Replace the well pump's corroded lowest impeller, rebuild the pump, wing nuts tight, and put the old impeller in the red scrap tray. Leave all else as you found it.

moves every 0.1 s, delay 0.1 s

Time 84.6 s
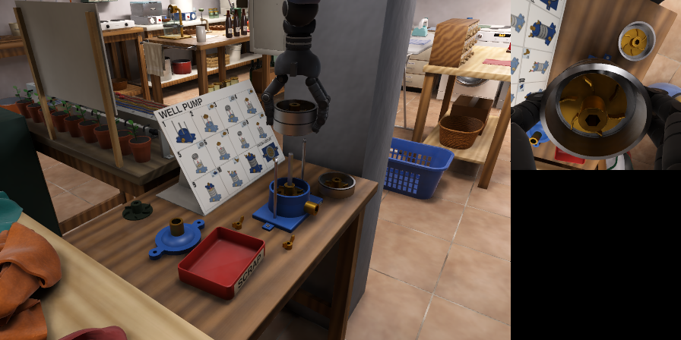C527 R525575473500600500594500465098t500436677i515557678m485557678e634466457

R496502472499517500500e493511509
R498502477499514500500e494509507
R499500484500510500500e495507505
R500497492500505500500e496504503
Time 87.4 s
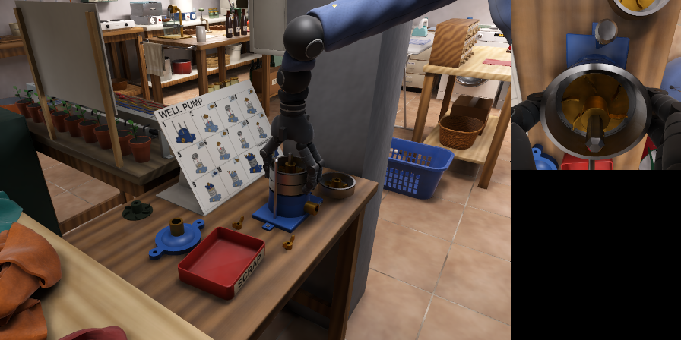C527 R522611461500600500581500442098t500436677i515557678m485557678e626487471

R500500500
R500500500
hold
hold
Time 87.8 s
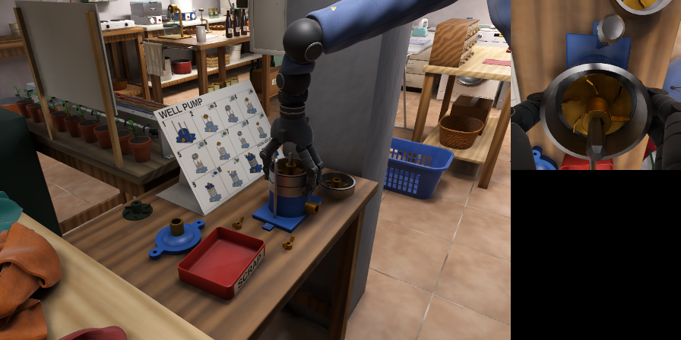C527 R522611462500600500581500442098t500436677i515558678m485557678e625487471

R501500499t500516500i500486500m500486500
R501499499t500501500i500500501m500500501
R501498499t500499500i500502500m500502500
R501497499t500498500i500503500m500503500
R501492499t500497500i500503500m500503500
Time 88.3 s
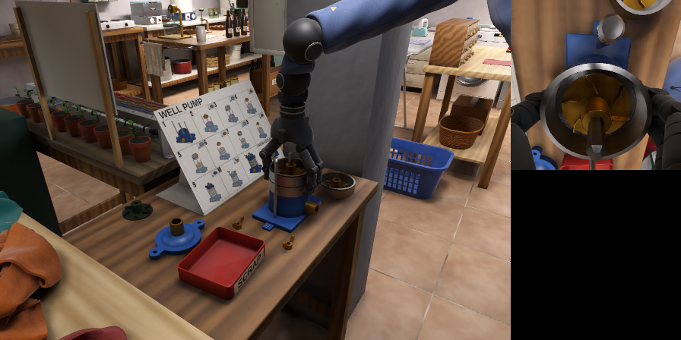C527 R522611461501600500581500442104t500434677i515560679m485560678e625487471

R501484499t500494500i500507500m500508500
R502472499t500493500i500509500m500510500
R502463500t500496500
R501461500t500499500
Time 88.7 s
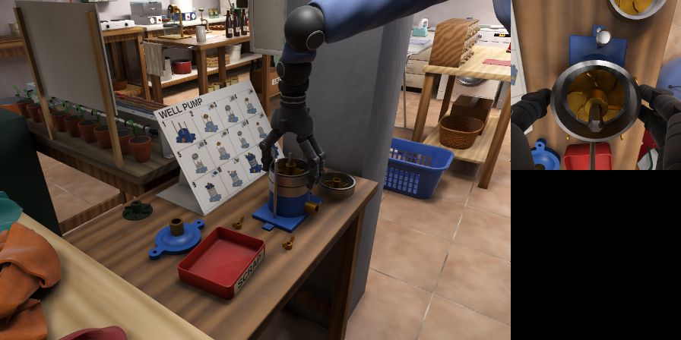C527 R522601462500600500581500442119t500427677i515569679m485569678e628482468

R503467501
R510479506
R519491512
R529503519
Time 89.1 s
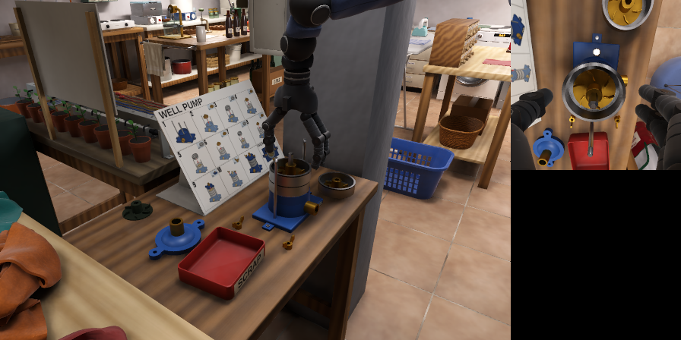C527 R526592465500600500581500442119t500428677i515570679m485570678e634477465

R536512523
R538519525
R538522525
R537525524
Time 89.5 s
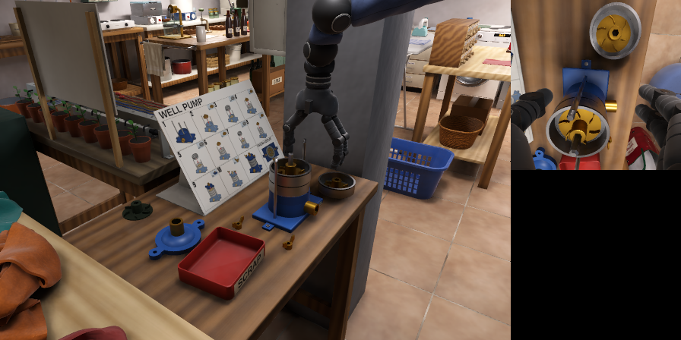C527 R542600475500600499582500442120t500428677i515570679m485570678e647479466

R536526524
R533528522
R530528520
R523521514
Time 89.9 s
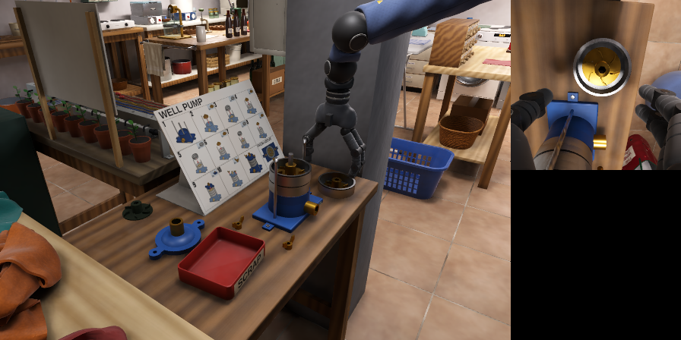C527 R556613485500600499582500442120t500428677i515570679m485570678e656482466

R514513508
R506506503
hold
hold
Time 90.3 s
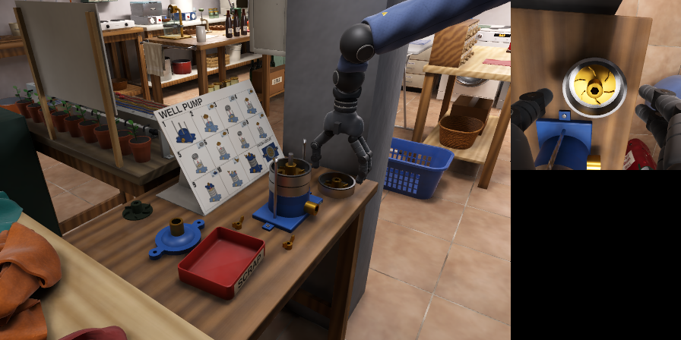C527 R560617488500600500581500442120t500428677i515570679m485570678e658483466

hold
hold
hold
R499499499
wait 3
